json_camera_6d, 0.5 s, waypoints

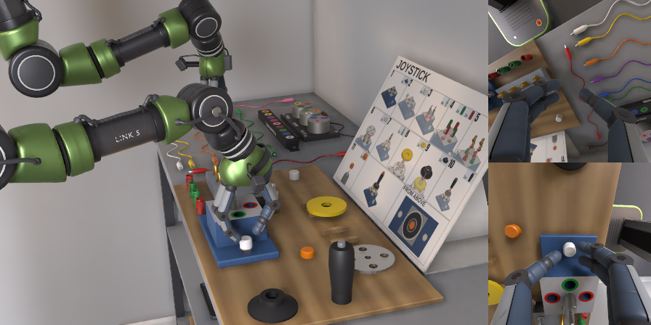R 3 115 1144, 0 94 35, -94 12 -33, 24, tips 0 -21 145, 12 20 147, -12 20 147. L -64 -111 1509, 4 95 31, 28 -31 91, 29, tips 0 24 146, 12 -23 146, -12 -23 146. Base. Camera 601, -6 -93 -37
{"right": {"position": [0.003, 0.115, 1.144], "rotation": [0.350, 0.330, -0.877, -0.937, 0.124, -0.327], "gripper": 0.024, "thumb": [0.000, -0.021, 0.145], "index": [0.012, 0.020, 0.147], "middle": [-0.012, 0.020, 0.147]}, "left": {"position": [-0.064, -0.111, 1.509], "rotation": [-0.958, -0.054, 0.282, 0.284, -0.311, 0.907], "gripper": 0.029, "thumb": [0.000, 0.024, 0.146], "index": [0.012, -0.023, 0.146], "middle": [-0.012, -0.023, 0.146]}, "base": [0.000, 0.000, 0.000]}

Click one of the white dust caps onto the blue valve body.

{"right": {"position": [0.002, 0.112, 1.143], "rotation": [0.350, 0.333, -0.875, -0.936, 0.144, -0.320], "gripper": 0.018, "thumb": [0.000, -0.017, 0.145], "index": [0.012, 0.016, 0.147], "middle": [-0.012, 0.015, 0.147]}, "left": {"position": [-0.064, -0.111, 1.509], "rotation": [-0.958, -0.053, 0.282, 0.284, -0.311, 0.907], "gripper": 0.029, "thumb": [0.000, 0.024, 0.145], "index": [0.012, -0.023, 0.146], "middle": [-0.012, -0.023, 0.146]}, "base": [0.000, 0.000, 0.000]}
